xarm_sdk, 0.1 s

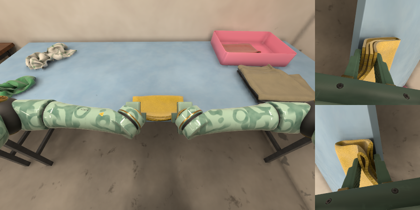R 504 -97 32, 66 -1 -75, -75 -2 -66, 27. L 507 87 28, 66 3 -75, 75 0 66, 26. Base. Head 0 50. Camera 178 0 487, 64 0 -77, 0 -100 0
right.set_servo_cartesian([503.8, -96.6, 31.8, -138.8, -0.9, -89.6])
right.set_gripper_position(205)
left.set_servo_cartesian([507.2, 87.5, 28.2, 139.0, -1.3, 91.0])
left.set_gripper_position(203)
base.move(0.0, 0.0, 0.0)
head.move(-0.1, 50.0)

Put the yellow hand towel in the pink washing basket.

right.set_servo_cartesian([508.8, -96.6, 34.4, -147.9, -0.8, -89.5])
left.set_servo_cartesian([511.2, 86.5, 32.8, 148.0, -1.0, 90.8])
base.move(0.1, -0.1, 0.0)
